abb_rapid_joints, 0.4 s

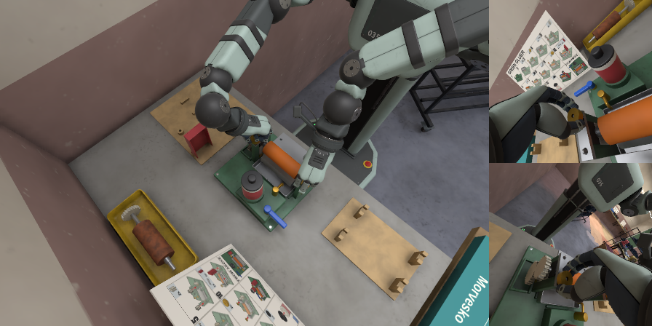R joints 105 1 27 39 -31 -99 -110, 541 -80 146, 2 0 -100, -90 43 -2, 20, tips 11 22 104, 20 55 105, 5 55 105, -8 33 52. L joints 136 -2 37 104 48 -2 28, 540 88 146, 0 -1 -100, -93 -36 0, 19, tips 14 -24 104, 20 -54 105, 5 -56 105, -8 -34 51. Torso joints 696. Base. Camera 779 166 715, -26 -34 -90, -72 69 -5
T_ROB_R: MoveAbsJ [105.4,1.5,26.9,39.4,-30.9,-99.0,-109.5], vmax, fine, tool0;
T_ROB_R: g_MoveTo 20.4;
T_ROB_R: Set_thumb [11.5,22.1,104.4];
T_ROB_R: Set_index [19.7,55.2,105.2];
T_ROB_R: Set_middle [5.2,55.0,105.3];
T_ROB_R: Set_ring [-8.1,33.5,52.0];
T_ROB_L: MoveAbsJ [136.1,-2.0,37.2,103.8,48.1,-1.7,27.5], vmax, fine, tool0;
T_ROB_L: g_MoveTo 19.1;
T_ROB_L: Set_thumb [13.5,-23.6,104.1];
T_ROB_L: Set_index [19.7,-54.3,105.1];
T_ROB_L: Set_middle [5.1,-56.4,105.1];
T_ROB_L: Set_ring [-8.1,-33.7,50.6];
Set_torso [696.0];
Set_base [0.0,0.0,0.0];

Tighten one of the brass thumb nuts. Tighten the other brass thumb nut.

T_ROB_R: MoveAbsJ [122.4,12.2,20.1,74.3,-22.2,-55.2,-83.8], vmax, fine, tool0;
T_ROB_R: g_MoveTo 4.9;
T_ROB_R: Set_thumb [15.4,40.0,99.4];
T_ROB_R: Set_index [18.7,48.9,103.3];
T_ROB_R: Set_middle [5.2,47.0,102.3];
T_ROB_R: Set_ring [-8.1,33.5,49.3];
T_ROB_L: MoveAbsJ [136.9,15.8,28.5,107.7,14.1,0.2,-31.2], vmax, fine, tool0;
T_ROB_L: g_MoveTo 4.6;
T_ROB_L: Set_thumb [14.5,-38.9,99.3];
T_ROB_L: Set_index [18.5,-46.0,102.6];
T_ROB_L: Set_middle [5.1,-48.0,102.0];
T_ROB_L: Set_ring [-8.1,-33.7,49.0];
Set_torso [697.0];
